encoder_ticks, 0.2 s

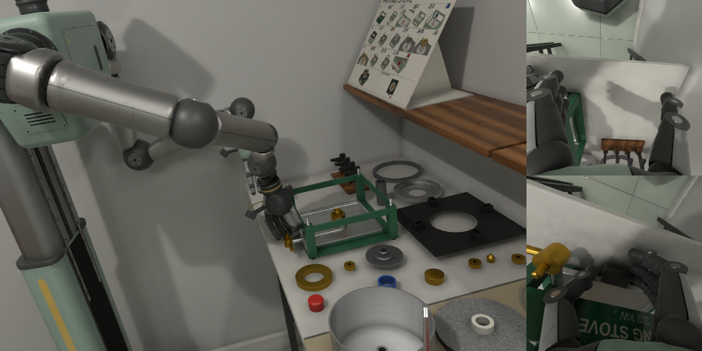R joints 64 6 -103 66 -59 -25 26, 535 5 823, 17 2 -99, -50 86 -7, 45, tips 0 -32 145, 23 28 146, 0 31 146, -23 34 147. L joints 1 0 -2 108 0 -109 -80, 462 218 915, 1 0 -100, -14 99 0, 126, tips 0 79 143, 23 -76 145, 0 -77 145, -23 -76 145. Torso joints 893. Base. Camera 526 -1035 1448, -3 92 -38, 99 -4 -17
2777,2113,881,2795,1377,1761,2347,45,0,-32,145,23,28,146,0,31,146,-23,34,147,2059,2046,2020,3279,2048,812,1141,126,0,79,143,23,-76,145,0,-77,145,-23,-76,145,893,0,0,2048

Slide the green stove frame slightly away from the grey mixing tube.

2782,2119,886,2810,1367,1757,2356,45,0,-33,145,23,31,146,0,30,146,-23,31,147,2059,2046,2020,3279,2048,812,1141,126,0,78,143,23,-76,145,0,-76,145,-23,-77,146,893,0,0,2048
